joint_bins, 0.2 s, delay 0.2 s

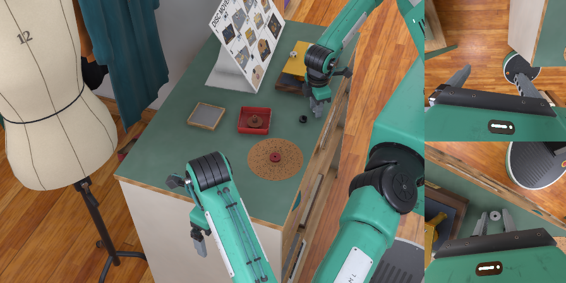R joints 100 44 -113 128 -94 73 35, 429 -166 15, -1 -1 -100, -75 66 0, 34. L joints -51 84 79 125 104 -115 33, 348 488 224, 0 0 -100, 0 -100 0, 110. Torso joints 608. Base. Camera -75 965 1209, 44 -52 -73, -82 -57 -9

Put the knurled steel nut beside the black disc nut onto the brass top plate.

128 128 128 128 128 128 128 0 128 128 128 128 128 128 128 255 128 128 128 128
